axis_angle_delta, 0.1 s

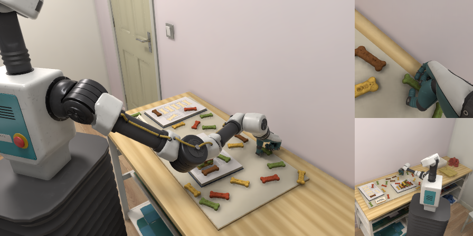R 459 -675 4, 0 0 -100, 81 -59 0, 15, tips 17 26 106, 17 68 107, 6 44 74, -10 41 66, -21 39 60. Base. Camera -521 -642 734, 81 29 -51, 31 -95 -5

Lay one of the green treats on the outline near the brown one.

position: -0.1 0.0 -0.2; rotation: 0.33 0.93 -0.14 0.2; gripper: 0.8; thumb: 0.0 0.5 0.1; index: 0.0 -0.4 0.1; middle: 0.0 0.0 0.0; ring: 0.0 0.0 0.0; little: 0.1 0.0 -0.1
base: 0.0 0.0 0.0
